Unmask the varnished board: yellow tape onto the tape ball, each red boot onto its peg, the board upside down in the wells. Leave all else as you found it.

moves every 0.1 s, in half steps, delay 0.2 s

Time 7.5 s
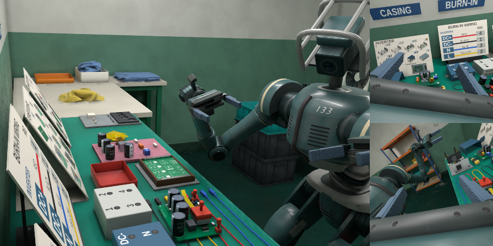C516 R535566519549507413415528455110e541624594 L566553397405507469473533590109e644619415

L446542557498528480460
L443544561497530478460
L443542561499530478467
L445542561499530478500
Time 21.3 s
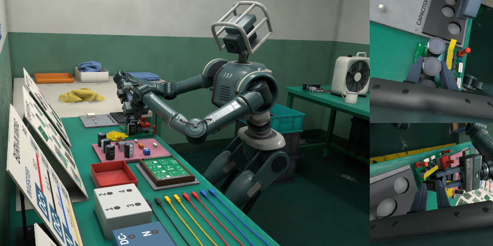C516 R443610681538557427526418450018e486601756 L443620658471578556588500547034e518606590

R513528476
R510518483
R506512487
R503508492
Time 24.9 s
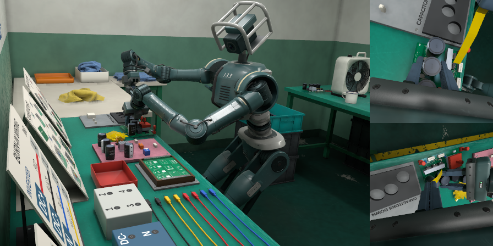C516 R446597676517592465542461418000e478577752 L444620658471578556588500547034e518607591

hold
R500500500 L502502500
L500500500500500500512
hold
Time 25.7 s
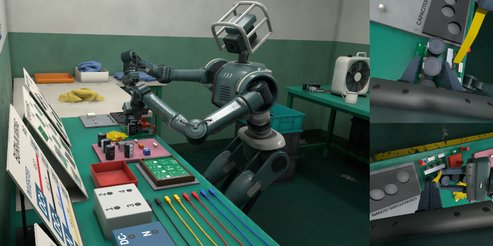C516 R446598676517592465542461418000e478577752 L444620658471578556588500547046e518607591

R500498496 L510450481500498500500
R493492473496506498500 L521440461502494502500
R486488447492512497500 L531446442504492503500
R479494424487514495500 L537456427507490505500
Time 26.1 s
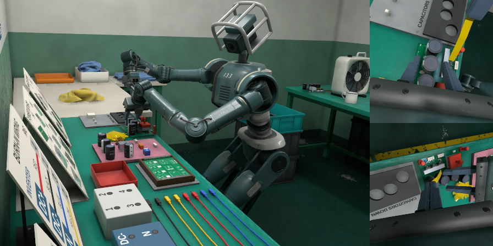C516 R446597675517592464542461418000e477577751 L445613655470578556588500548046e518604589

R473504413485516496500 L541466424508488503500
R473516409485518496500 L543472422508486503500
R475524408485520496500 L541472424509488505500
R475530410485518496500 L538476431507490505500e547512456
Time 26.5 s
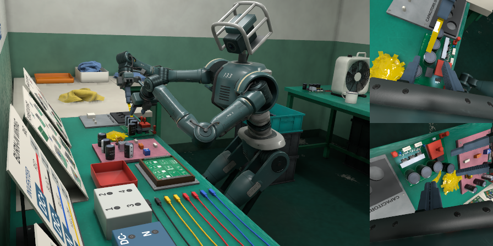C516 R441597659516587454531452418000e475577741 L454603640463573557583500555046e525605577

R473536413485518496500 L529480444504492503500
R474542419485518496500 L516490468502494500500
R476546422485516496500 L505496489502498500500
R480546432488514497500
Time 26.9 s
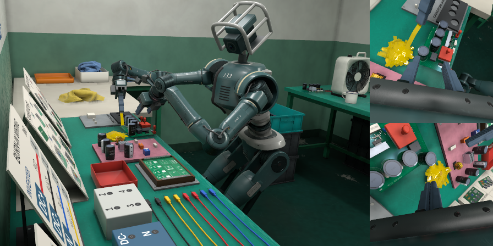C516 R435603639512582443518442421000e474580729 L461598626456570556579501561046e535607567

R483540446490512499500
R490524469
hold
R498500500500502500500
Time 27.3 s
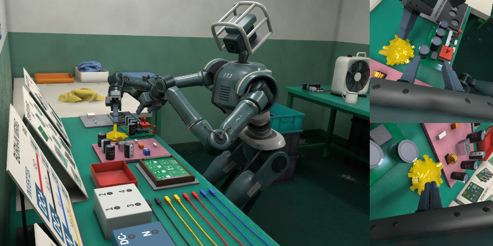C516 R432612626509576436510435424000e475585718 L461598626456569557579500561046e536607566

hold
hold
R505516493
R507532489
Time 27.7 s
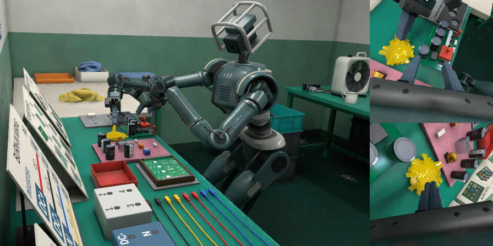C516 R431612626508576436509435424000e475585717 L461598626456569557579500561046e536607566

R505532491
R502522498
R500514500
R500516500
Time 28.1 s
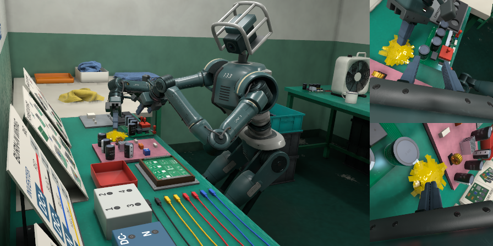C516 R432617624508576435509435425000e476588717 L461598626456569557579500561046e536607566

hold
hold
hold
R502514498504500500514
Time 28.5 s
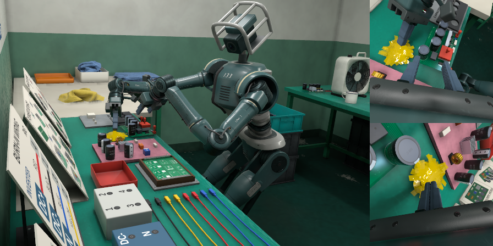C516 R432618624508575434509434425000e476589717 L461598626456569557579500561046e536607566

hold
hold
hold
R501488508
R499466522
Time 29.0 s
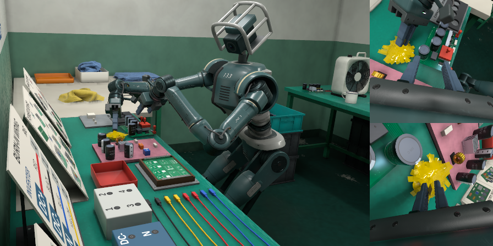C516 R432619624508576435509435425014e476589717 L461598626456569557579500561046e536607566

R499452528498508496516
R509458525497520488500
R514470518496530482500
R516478514494532481500
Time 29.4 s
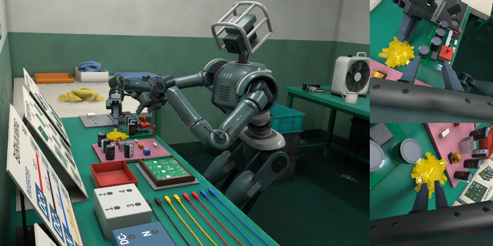C516 R432613628507576435507435425014e475587721 L461598626456569557579500561046e536607566

R517484510494532483500
R517488510496532482500
R517490510496534480500
R517492510494534481500
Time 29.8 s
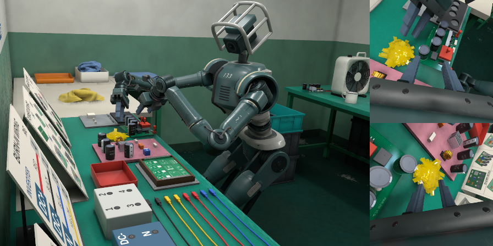C516 R436608631501572431481432429030e475588730 L461598626456569557579500561046e536607566

R517492510494532483500
R517494510496532482500
R517494510496534480500
R515494510494534481500
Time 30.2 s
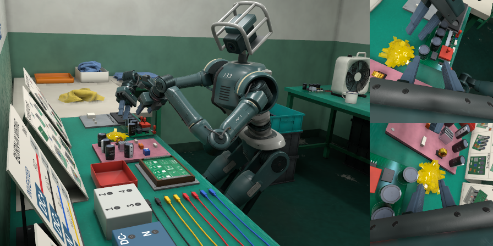C516 R439606633493570429455434440030e476590737 L461598626456569557579500561046e536607566

R515494510494532481500
R518494512496532480500
R518494512496532482500
R518496512496534482500
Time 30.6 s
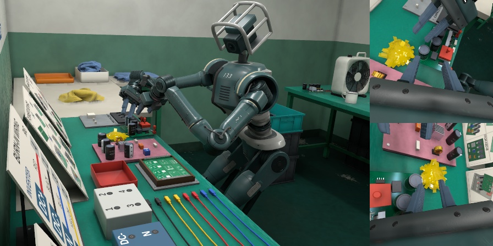C516 R443605636485568428433440456030e477591742 L461598626456569557579500561046e536607566

R517496510494534481500
R517496510494532481500
R516496512496532482500
R516496512496534482500
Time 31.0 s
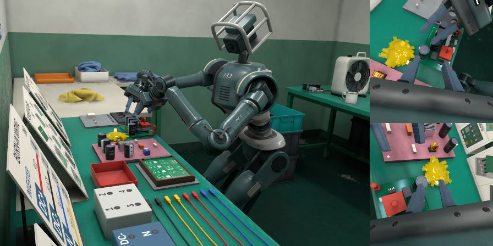C516 R447604638477568430417449478030e478591745 L461598626456569557579500561046e536607566

R518498512494534481500
R518498512494532481500
R518498512496532482500
R518498512496534482500
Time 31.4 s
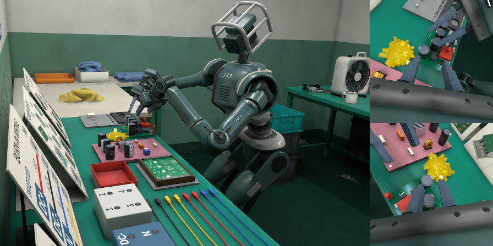C516 R450603641470569434408461501030e479592747 L461598626456569557579500561046e536607566

R520500512496534482500
R518500514496532480500
R518500514494532481500e503514490
R518502512494534483500e503516488
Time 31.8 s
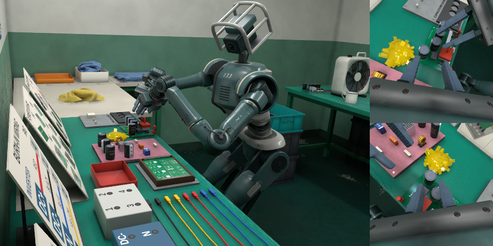C516 R454603644463571440407474526030e479593746 L461598626456569557579500561046e536607566

R520504512496534482500e499508488
R520502512496532482500
R518502512496530482500
R515500510496526484500
